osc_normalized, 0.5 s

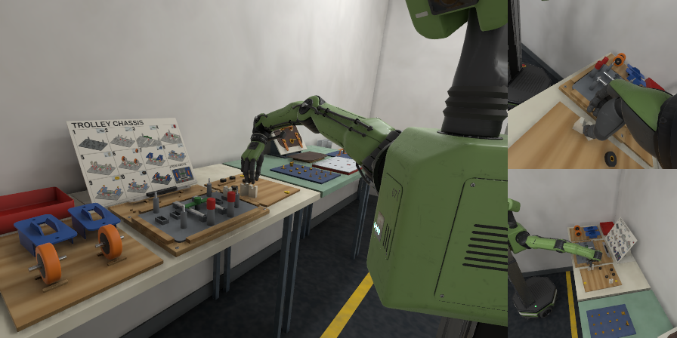R 409 -575 82, -4 3 -100, 33 94 1, 27, tips 15 26 124, 23 68 126, 7 68 126, -10 40 66. Base. Camera 271 398 383, 14 -96 -26, -99 -16 6

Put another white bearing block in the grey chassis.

[0.007, 0.004, -0.190, -0.030, -0.047, 0.001, 0.45, 0.000, 0.000, 0.000, 0.000, 0.000, 0.000, 0.000, 0.000, 0.000, 0.000, 0.000, 0.000, 0.000, 0.000, 0.000]
